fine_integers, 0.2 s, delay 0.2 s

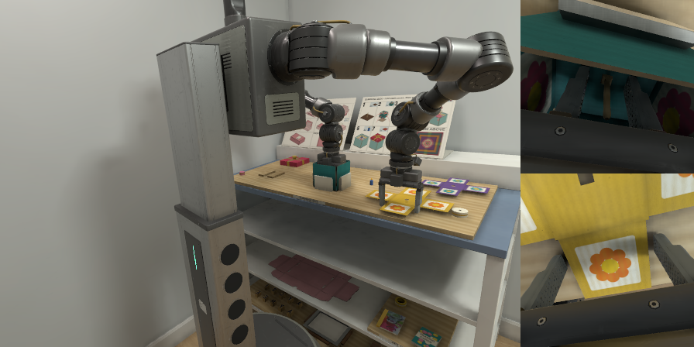R 410 -311 31, 0 0 -100, 12 -99 0, 98. L 475 9 32, 0 0 -100, 12 -99 0, 40. Base. Camera -465 -725 416, 59 76 -27, 78 -62 -8
40965,-31055,3102,31334,1897,-22,9800,47524,946,3238,-31352,-1925,3,4028,0,0,0

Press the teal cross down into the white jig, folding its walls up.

41013,-31060,3093,31336,1898,-29,7600,47540,930,3221,-31342,-1926,27,5028,3,0,4
